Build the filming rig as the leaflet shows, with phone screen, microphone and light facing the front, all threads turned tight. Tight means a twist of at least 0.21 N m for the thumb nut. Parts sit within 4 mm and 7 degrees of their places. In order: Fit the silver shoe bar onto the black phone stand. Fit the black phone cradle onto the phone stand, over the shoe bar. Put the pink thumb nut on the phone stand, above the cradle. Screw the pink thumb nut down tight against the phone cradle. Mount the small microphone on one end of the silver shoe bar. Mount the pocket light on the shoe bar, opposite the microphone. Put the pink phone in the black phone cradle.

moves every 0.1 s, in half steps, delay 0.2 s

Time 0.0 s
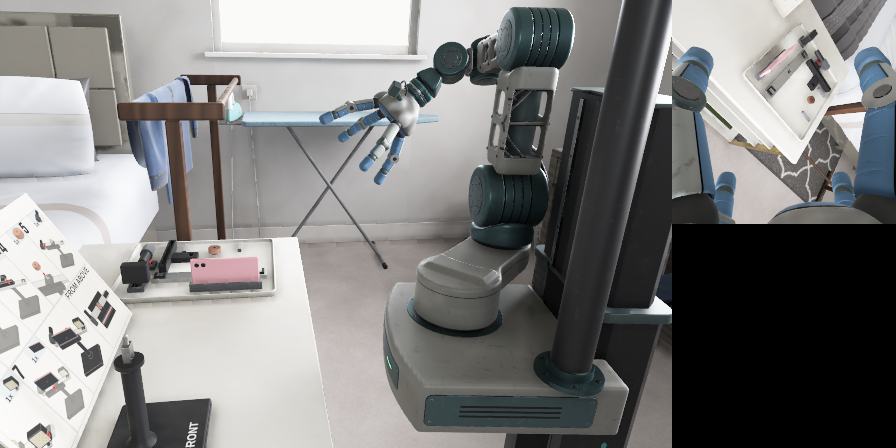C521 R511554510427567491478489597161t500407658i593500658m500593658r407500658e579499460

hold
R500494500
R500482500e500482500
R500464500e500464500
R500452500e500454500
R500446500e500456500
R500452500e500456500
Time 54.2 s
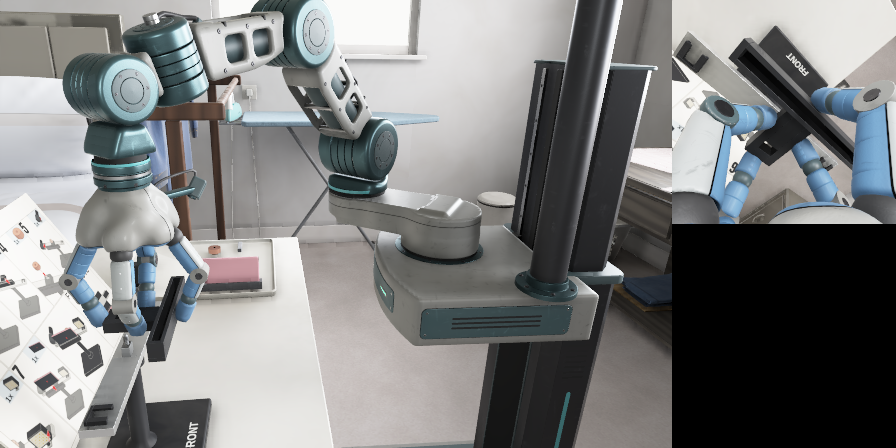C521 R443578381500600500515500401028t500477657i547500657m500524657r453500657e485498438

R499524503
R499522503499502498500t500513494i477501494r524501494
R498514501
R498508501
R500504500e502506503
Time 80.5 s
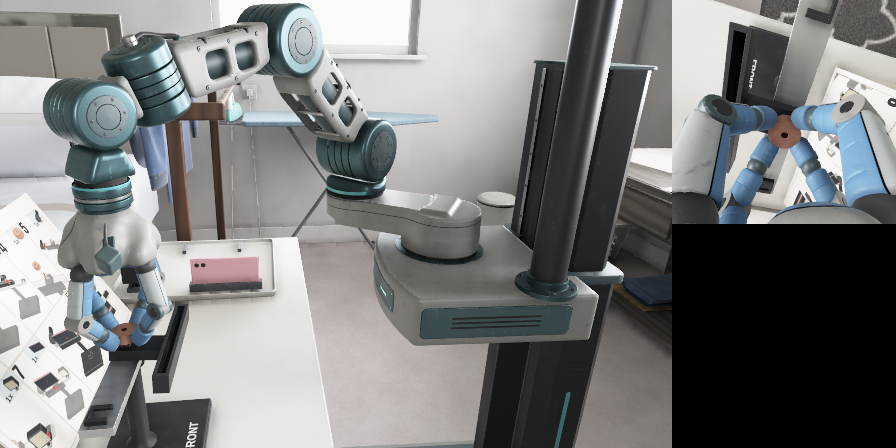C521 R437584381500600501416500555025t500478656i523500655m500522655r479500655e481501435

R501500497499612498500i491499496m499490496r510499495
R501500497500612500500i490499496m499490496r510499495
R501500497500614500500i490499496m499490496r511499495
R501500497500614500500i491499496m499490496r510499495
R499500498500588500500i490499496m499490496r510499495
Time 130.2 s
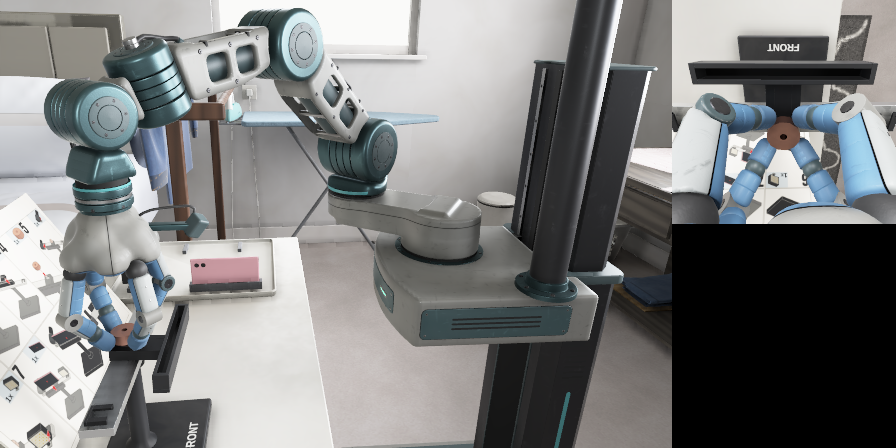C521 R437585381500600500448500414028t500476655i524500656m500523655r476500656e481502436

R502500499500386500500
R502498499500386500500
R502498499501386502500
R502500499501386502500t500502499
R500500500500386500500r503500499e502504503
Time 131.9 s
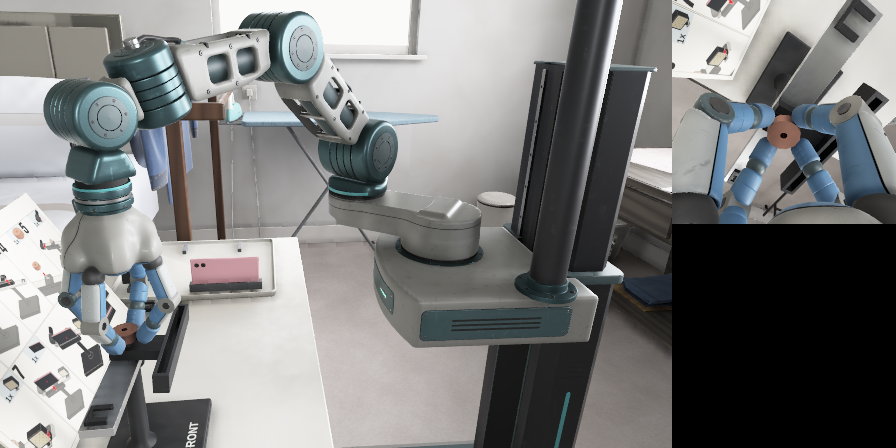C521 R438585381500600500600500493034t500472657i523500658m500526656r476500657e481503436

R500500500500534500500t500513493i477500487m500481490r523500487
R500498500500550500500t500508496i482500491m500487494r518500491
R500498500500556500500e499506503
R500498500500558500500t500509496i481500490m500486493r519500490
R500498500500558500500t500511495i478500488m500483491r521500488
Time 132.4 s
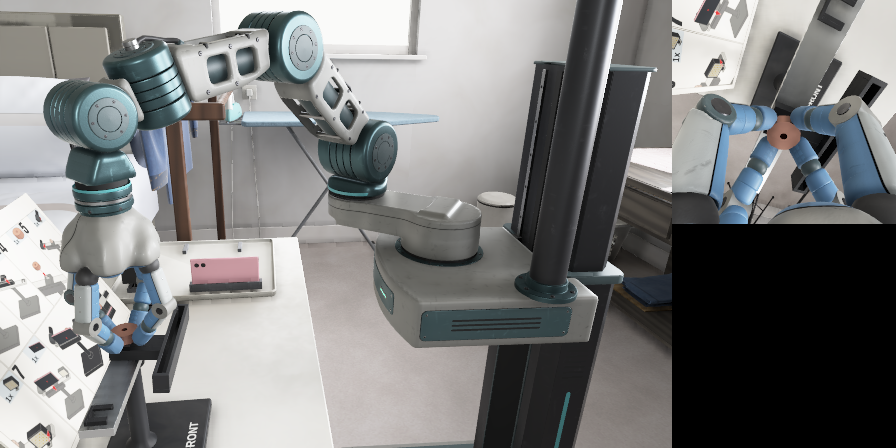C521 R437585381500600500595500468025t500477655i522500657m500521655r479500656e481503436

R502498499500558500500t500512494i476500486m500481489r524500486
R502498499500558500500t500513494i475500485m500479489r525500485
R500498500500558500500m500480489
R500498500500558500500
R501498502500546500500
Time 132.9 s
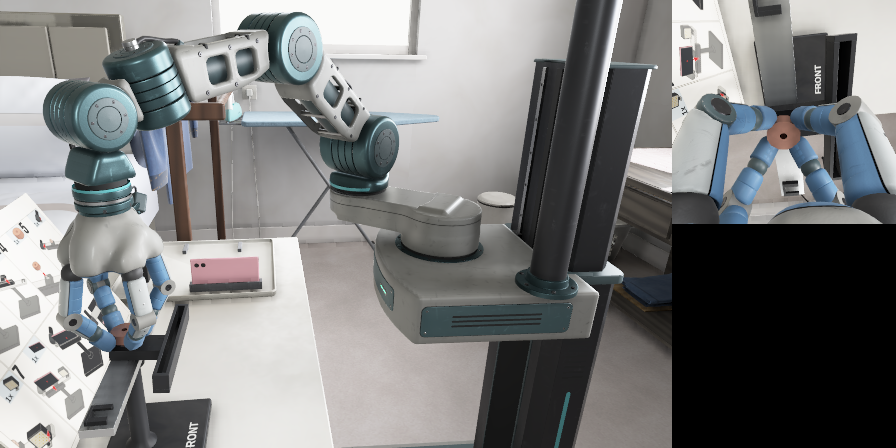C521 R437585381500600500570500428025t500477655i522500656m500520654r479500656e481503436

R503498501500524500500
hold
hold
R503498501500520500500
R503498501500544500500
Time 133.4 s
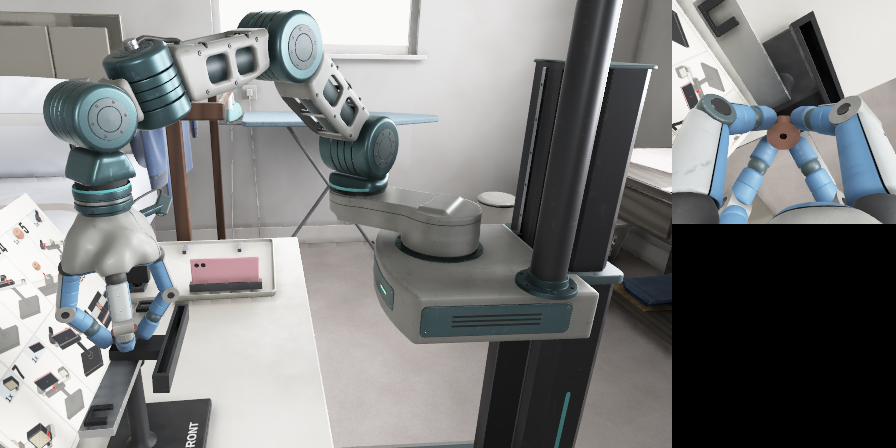C521 R437585381500600500543500410024t500477655i522500656m500520654r479500656e481503436

R503498501500554500500
R503498501500556500500e503504501
R503498501502556499500
R503496501502556499500
R503498501499556498500
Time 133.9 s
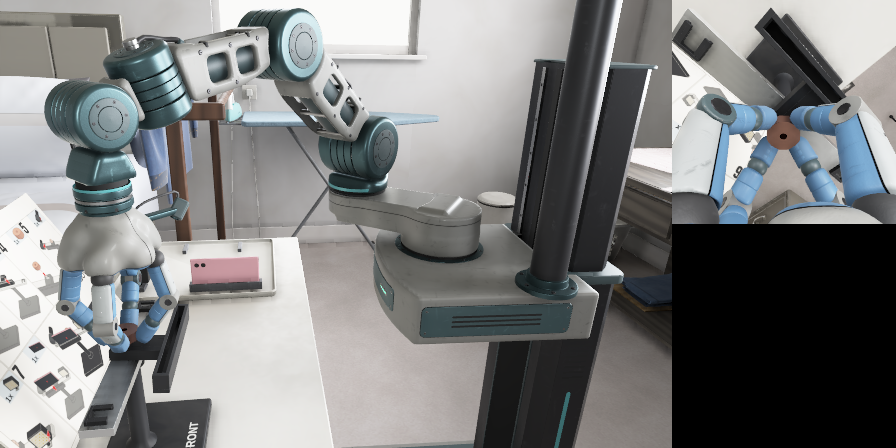C521 R437585381500600500510500400024t500477655i522500656m500520654r479500656e481502436

R503498501500556500500
R503498501500556500500
R503498501500552500500
R504496500499532498500
hold
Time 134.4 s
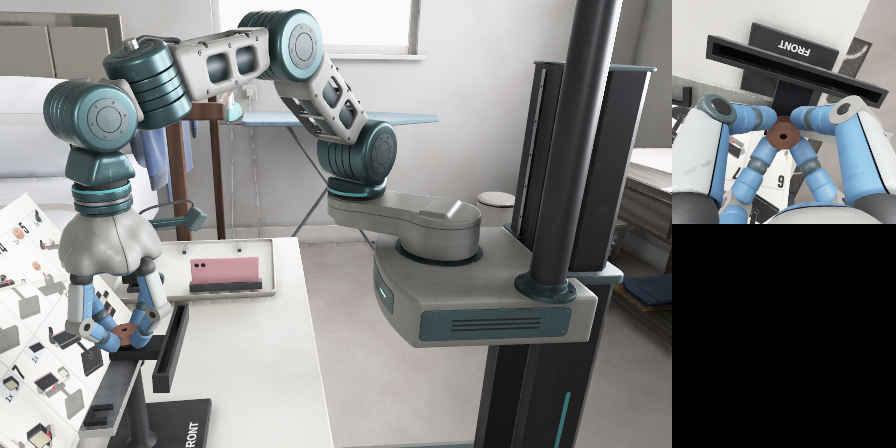C521 R437585381500600500456500410024t500477655i522500656m500520655r479500656e481502436

R504498500500502500500t500512494r526500485
hold
hold
hold
R504496500502520499500
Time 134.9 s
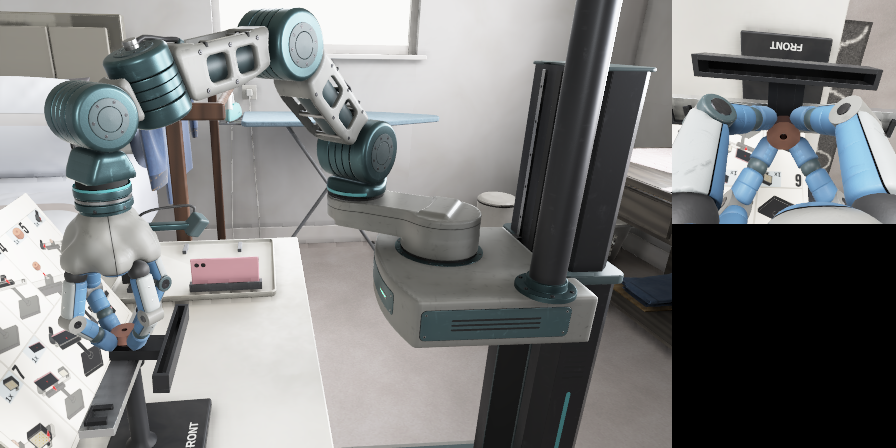C521 R437585381500600500446500416024t500477655i522500656m500521655r479500656e481502436

R504496500502542499500
R504498500499554498500
R504496500499556498500e498506504
R504496500500556500500
R503498498500556500500
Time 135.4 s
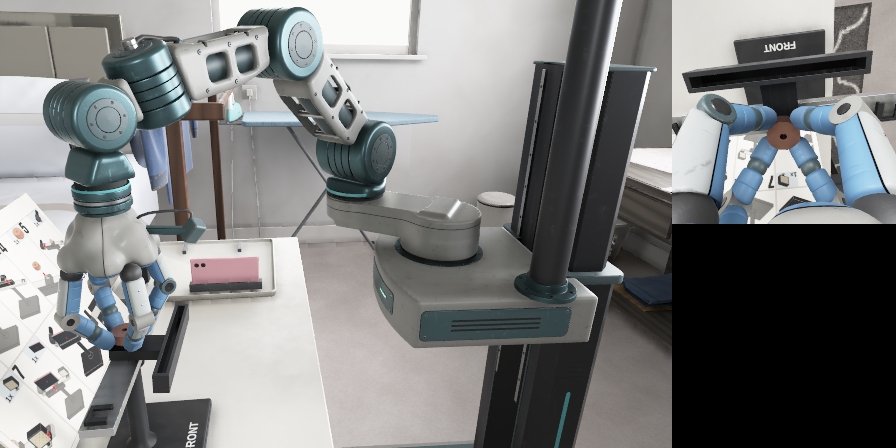C521 R437585381500600500427500431024t500477655i522500656m500520655r479500656e481502436

R503496498500556500500
R503496498499554498500
R503496498500554500500
R503496498500552500500
R503496498500534500500
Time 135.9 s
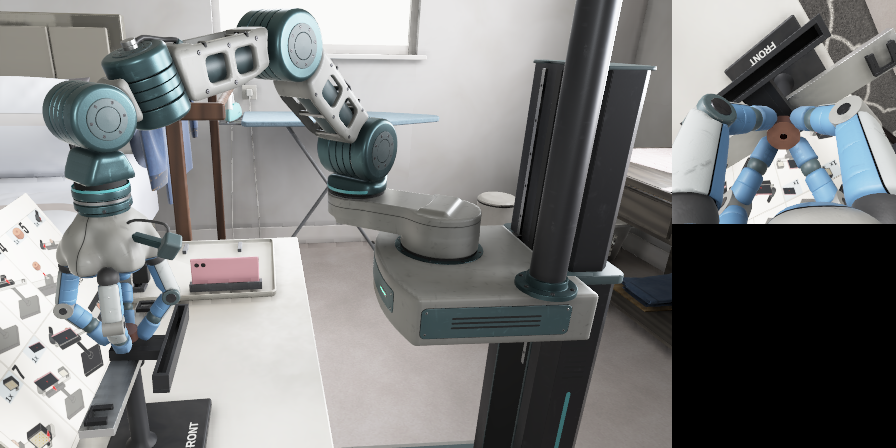C521 R437585381500600500403500475024t500477655i522500656m500520655r479500656e481502436

hold
Rt500512495i476499486r527499484
hold
hold
R503496498500522500500
R503496498500544500500
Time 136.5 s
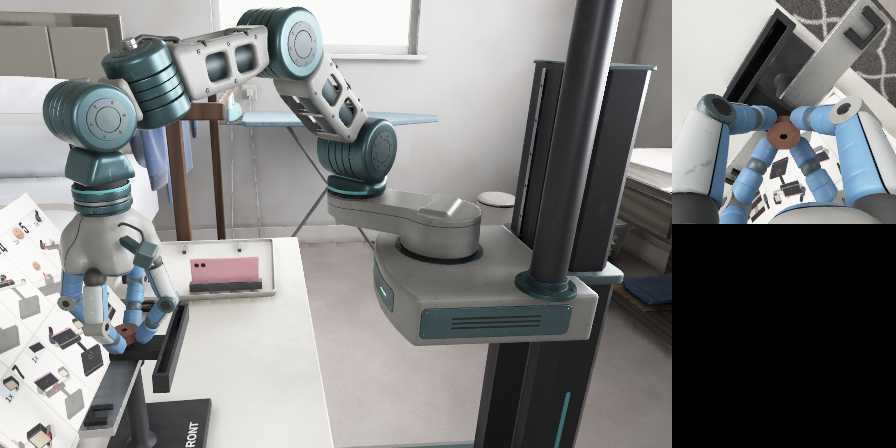C521 R437585381500600501400500500024t500477655i522500656m500521655r479500656e481502435

R503496498498554501500
R503496498498554501500
R503496498499556498500
R502496496499556498500e499504503
R502496496500556500500
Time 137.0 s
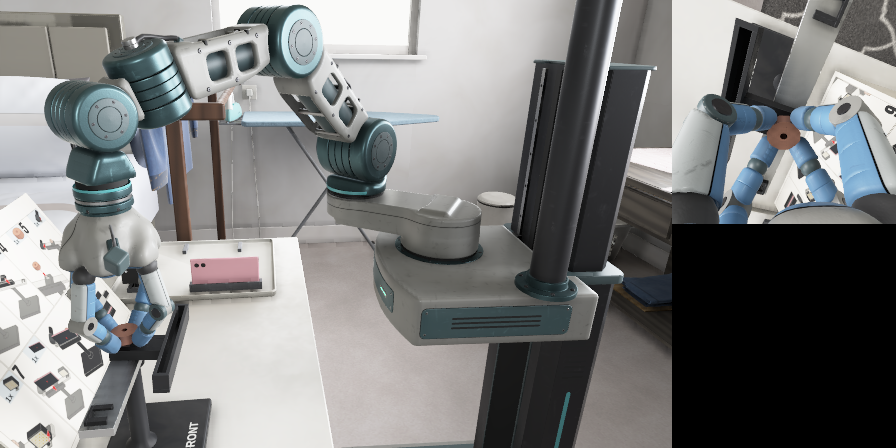C521 R437585381500600500406500535024t500477655i522500656m500521655r479500656e481501435

R502496496500554500500
R502496496500554500500
R502496496498552501500
R502496496498534501500
hold
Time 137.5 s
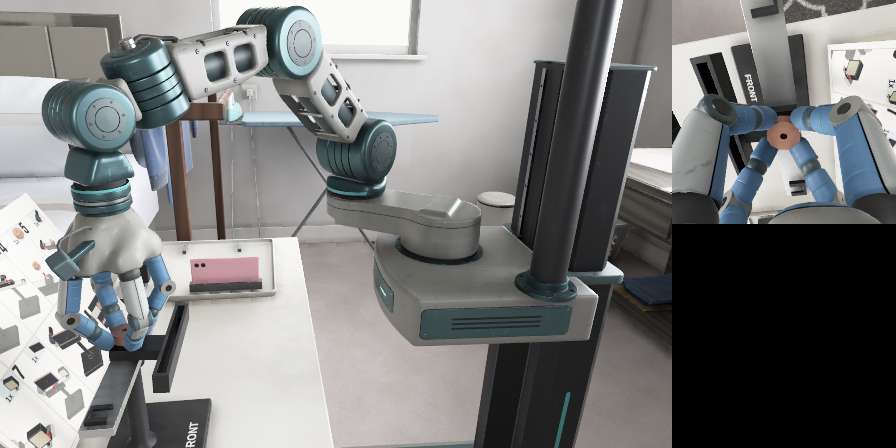C521 R437585381501600501438500579024t500477655i522500656m500521655r479500656e481501435

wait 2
Rt500506497i487500494m500489495r514500493
Rt500499500i499500500m500499500r499500500
R502496496500496500500t500498500i502500500m500502500r498500500
Rt500496500i504500500m500504500r496500500
R501498497500496500500t500493501i508500500m500507500r492500500
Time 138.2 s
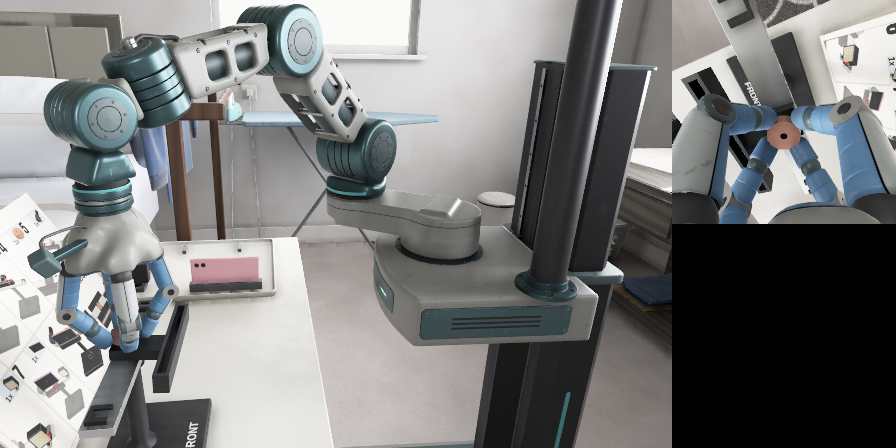C521 R437585381500600500447500585026t500477656i523500657m500521655r478500656e481501436

R500500500500494500500i509500500m500509501r491500500
R499500503500488500500t500495501i507500500m500509501
R499500503500476500500m500505502r496500501
R500500500500444500500t500498501
R500500500500412500500i500500501m500500501
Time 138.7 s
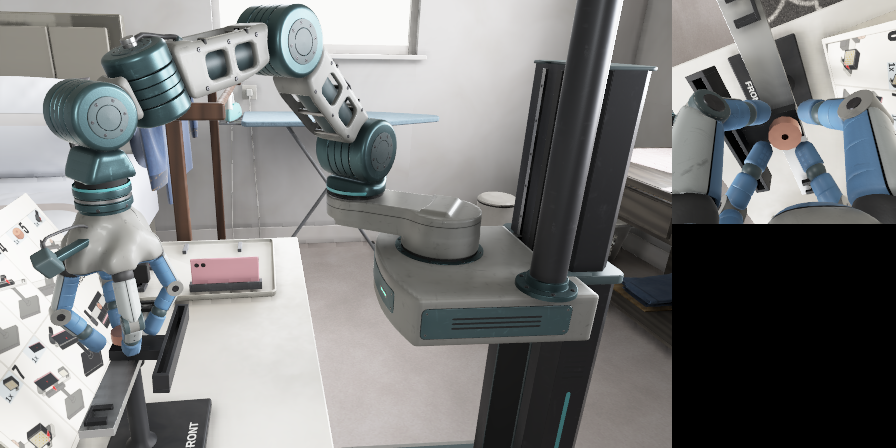C521 R437585381500600500441500581045t500469657i532500657m500532656r468500657e481501435

R500500500500394500500e502506503
R500500500500392500500
R500500500500390500500
R500500500500390500500
R500500500500390500500
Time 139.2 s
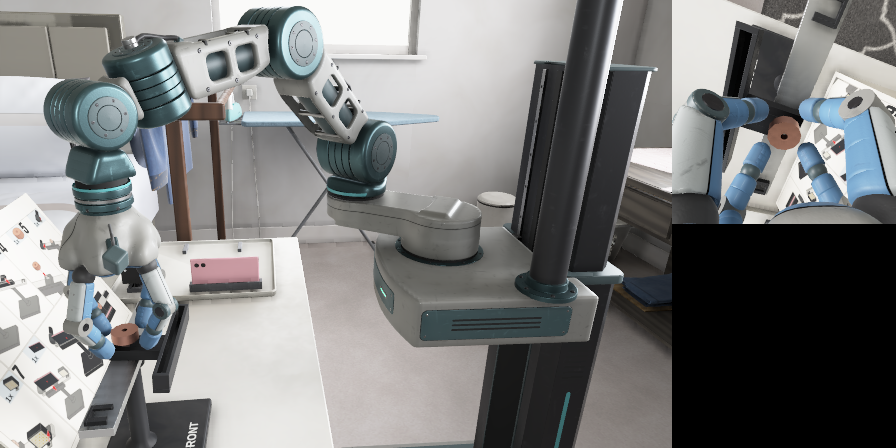C521 R437585381500600500401500512047t500467658i533500658m500533658r467500658e481501436

R500500500500392500500e498508501
R500500500500392500500
R499500503500390500500
R500500500500390500500
R500500500500392500500
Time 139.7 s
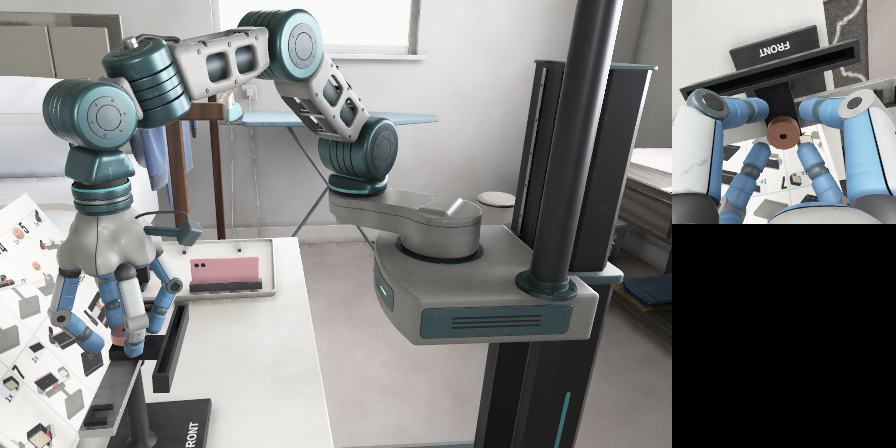C521 R437585381500600500428500431047t500467658i533500658m500533658r467500658e481502436

R500500500500392500500e501508502
R500500500500390500500
R500500500500390500500
R502498499500390500500
R500500500500392500500
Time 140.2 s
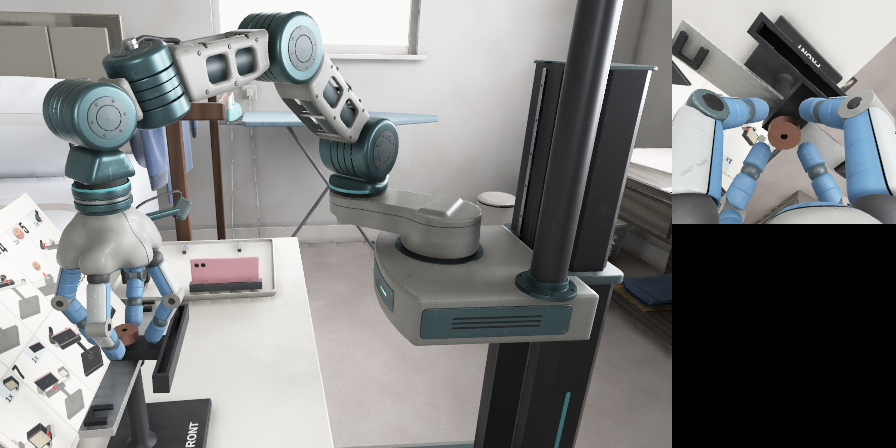C521 R437585381501600500527500404047t500467658i533500658m500533658r467500658e480503436

R500500500498392501500
R500500500498390501500
R501500502501390502500e506504501
R500500500501390502500
R500500500500392500500
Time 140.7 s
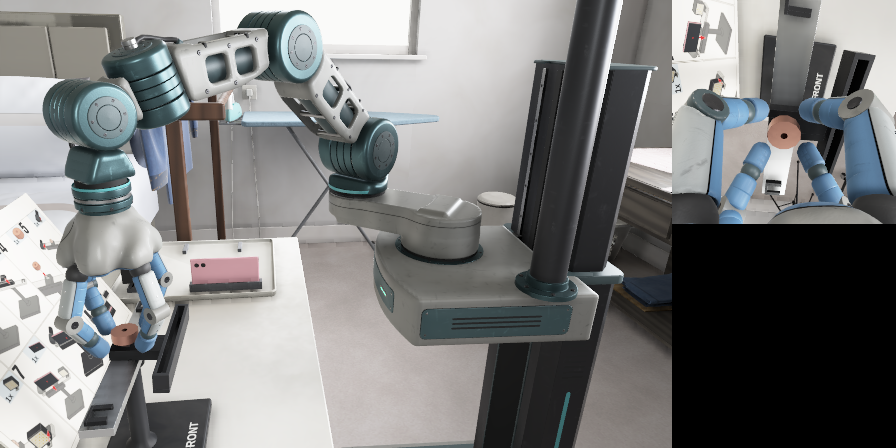C521 R437585381501600500591499460047t500467658i533500658m500533658r467500658e481503436

R500498500500392500500
R501500502500398500500e498508501
R500500500500434500500
R498500501498474501500
hold
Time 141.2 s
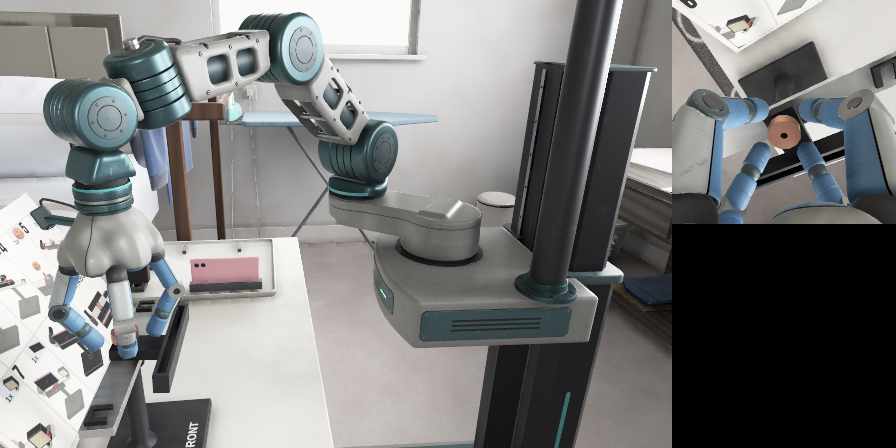C521 R437585381501600501582499558047t500467658i533500658m500533658r467500658e481504436

R500500500
hold
Rt500505500i494500500m500495500r505500500
hold
R500500500502502499500t500505500i494500500m500495500r505500500
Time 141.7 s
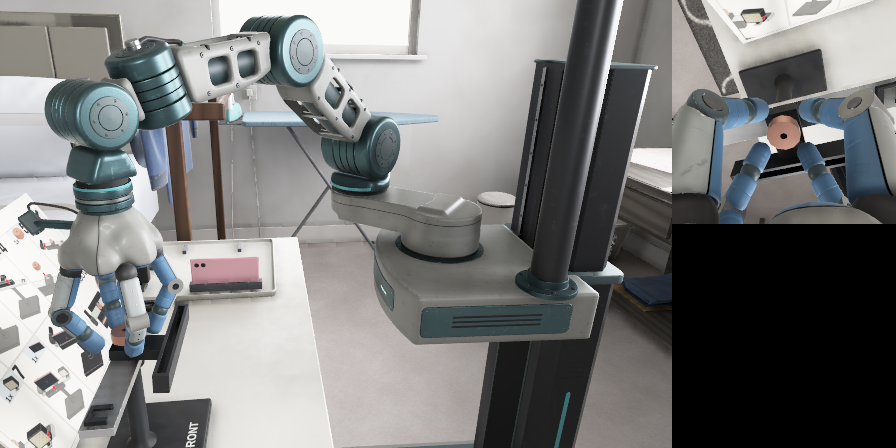C521 R437585381500600500579500562047t500467658i533500658m500533658r467500658e481504437

Rt500505500i494500500m500495500r505500500
R500500500500502500500t500505500i494500500m500495500r505500500
Rt500505500i494500500m500495500r505500500
R500498500500510500500t500505500i494500500m500495500r505500500
R500500500500522500500t500501500i499500499m500495500r503500500
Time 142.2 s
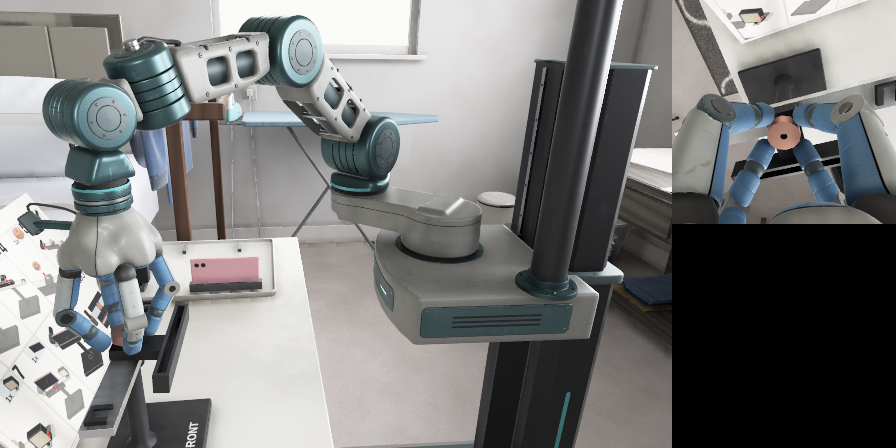C521 R437585381500600500580500560031t500475658i524500658m500525658r475500658e481504437

R500500500500546500500t500502499i496500498m500499499r502500499
R502500499500580500500t500505498i490500496m500493497r507500497
R500500500500604500500t500509496i486500494m500489494r512500494
R500500500500612500500t500511495i483500492m500485493r516500492
R502498499500612500500e502500499
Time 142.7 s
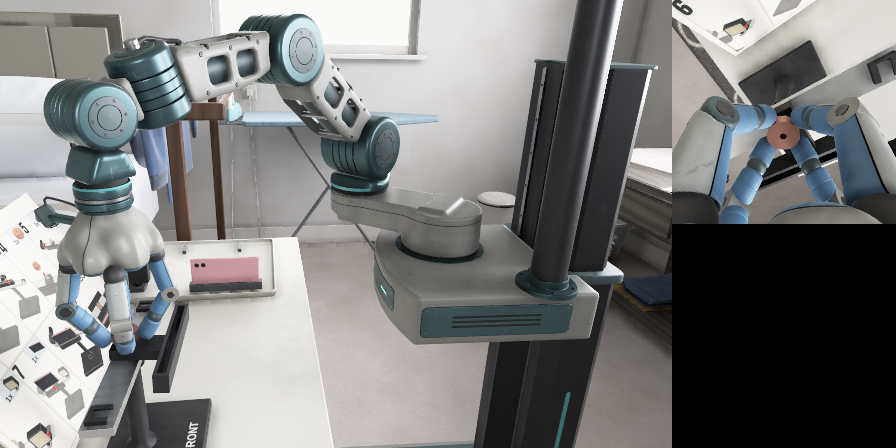C521 R437585381500600500595500531027t500477658i522500658m500523658r477500658e481504436

R500498500500612500500
R500498500500612500500r515500493
R500498500500614500500
R500498500500614500500
R500498500500612500500e497506499
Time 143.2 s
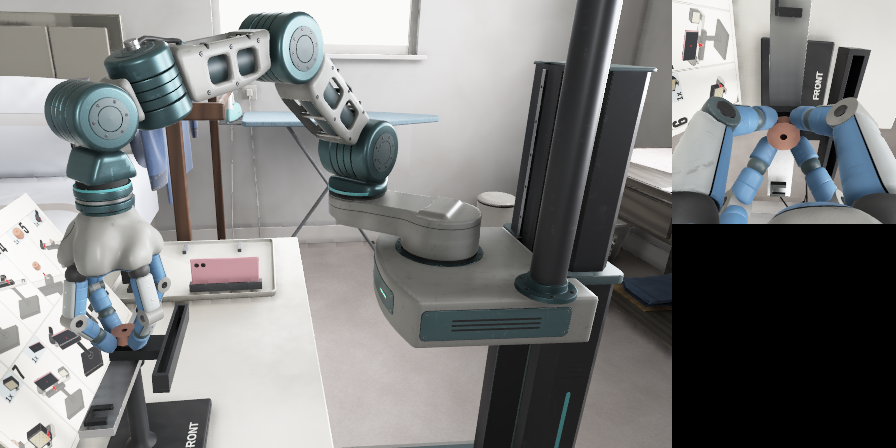C521 R437585381500600500571500429025t500478657i521500658m500522657r478500657e481503436

R500498500500612500500
R500498500498612501500
R500498500499614498500
R500498500499614498500
R500498500500612500500
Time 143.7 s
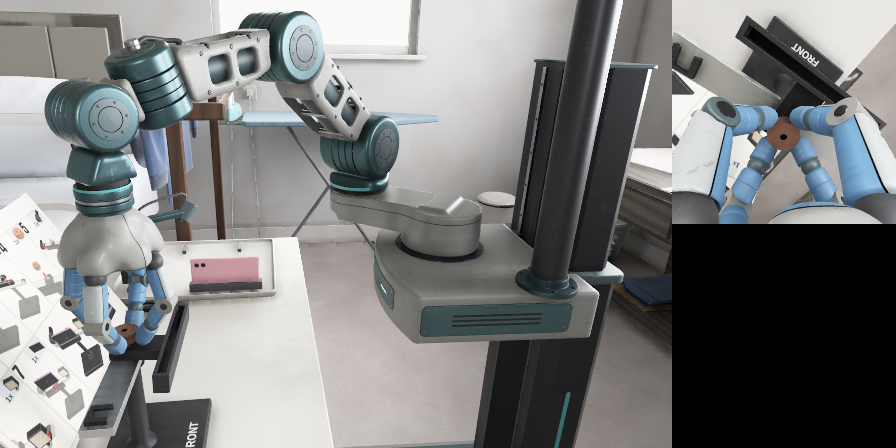C521 R437585381500600500487500401025t500478657i521500658m500522657r478500657e481503436

R500498500500612500500
R500498500500614500500e500504500
R501498502500614500500
R501498502500612500500
R501498502500612500500
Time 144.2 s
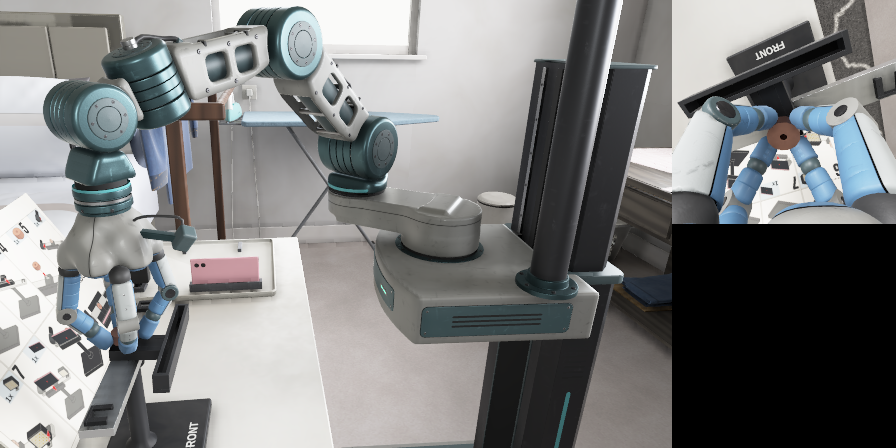C521 R437585381500600500405500468025t500478657i521500658m500522657r478500657e481502436

R501498502500612500500
R501498502500614500500
R501498502500614500500e501502502
R501498502500614500500
R501498502500612500500
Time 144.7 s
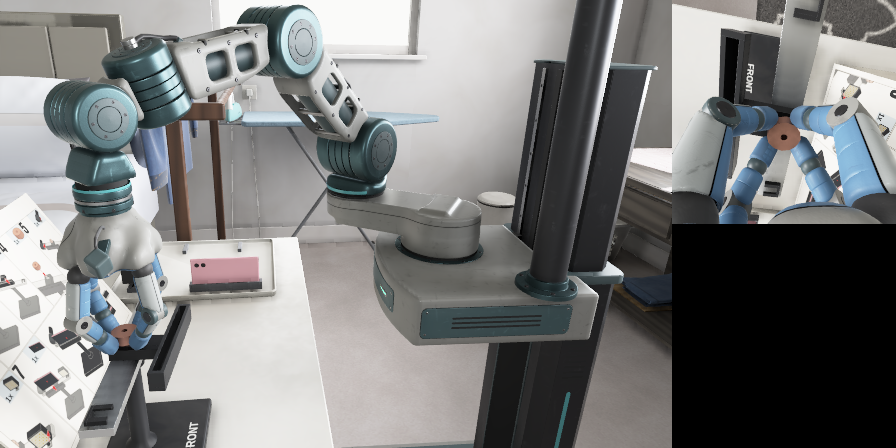C521 R437585381500600500416500554025t500479657i522500658m500522657r478500657e481501435

R500498500500612500500
R501498502499612498500
R500498500499614498500
R502498499500590500500
R502498499500546500500
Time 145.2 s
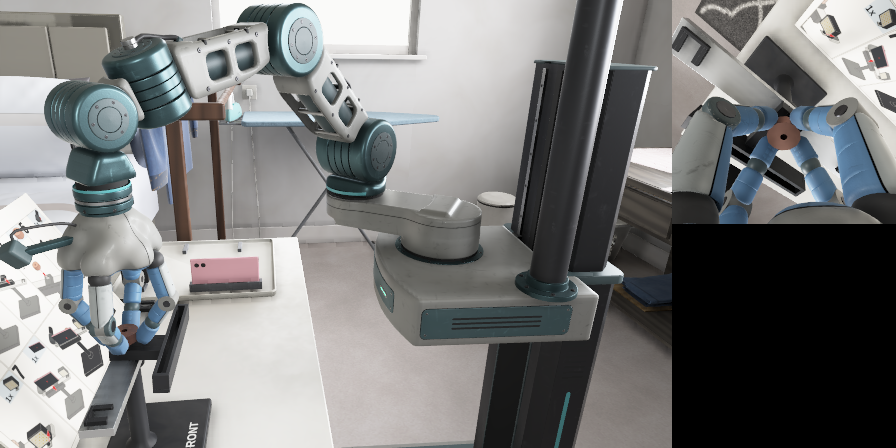C521 R437585381500600500501500600025t500478657i521500658m500522657r478500657e481500435

hold
hold
hold
hold
Rt500507497i487500494m500489495r511500495
Rt500502499i496500498m500496498r504500498
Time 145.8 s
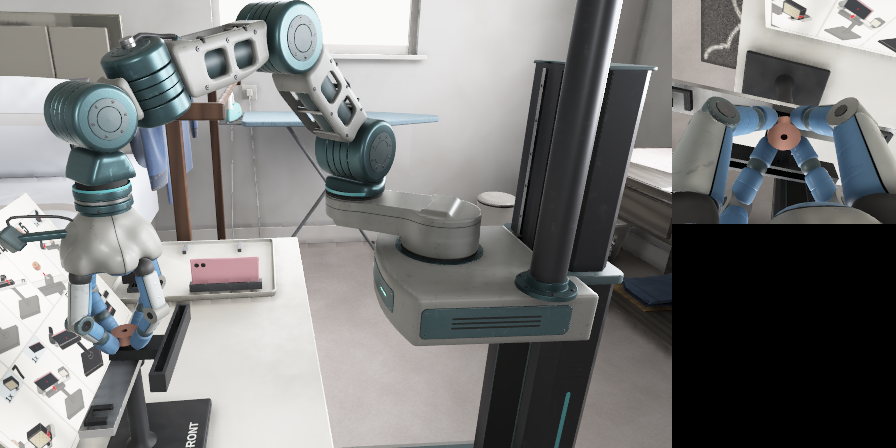C521 R437585381500600500540500591025t500478657i522500658m500522657r478500657e481500435

R501496502500500500500t500499500i501500500m500501500r499500500
R500498500500498500500t500497500i503500500m500503500r497500500
Rt500495500i505500500m500505500r495500500
R500498500500496500500t500489500i512500499m500511500r489500500
R501500502500486500500t500492500i509500499m500508500r492500500e499510503
R501500502500470500500
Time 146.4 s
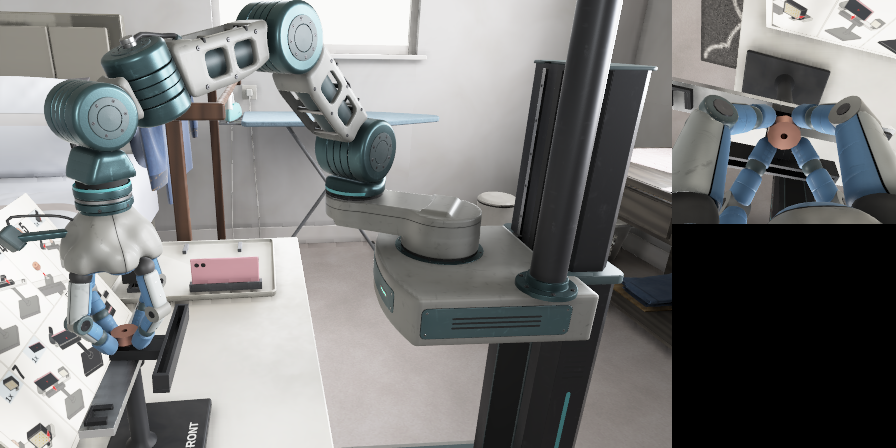C521 R437585381500600500539500592033t500474657i526500658m500526657r474500657e481500435

R501500502500438500500
R499500498500410500500
R500500500500396500500
R500500500500392500500
R500500500500392500500i499500500
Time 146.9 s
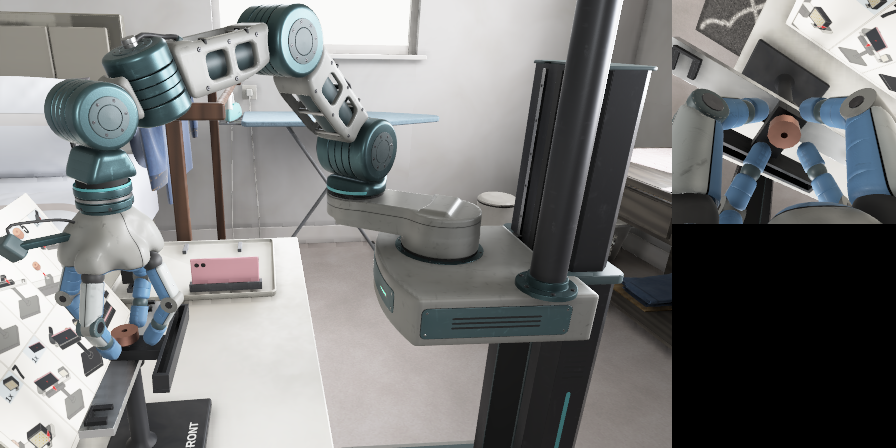C521 R437585381500600500499500600047t500467657i534500657m500533657r467500657e481501436

R500500500500392500500
R500500500500392500500e502504503
R500498500500392500500
R500500500500392500500
R500500500500392500500
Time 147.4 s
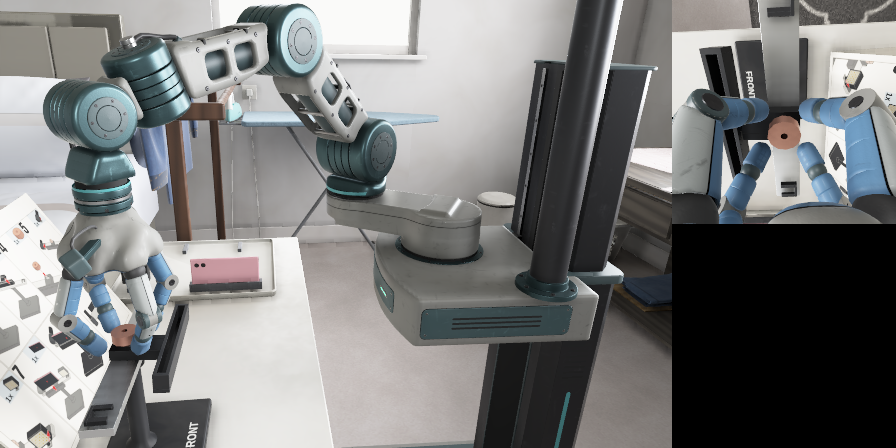C521 R437585381500600500412500547047t500467657i533500657m500533657r467500657e481501436

R501500502500392500500e503504505
R501500502500392500500
R500500500500392500500
R499500498500392500500
R500500500500392500500
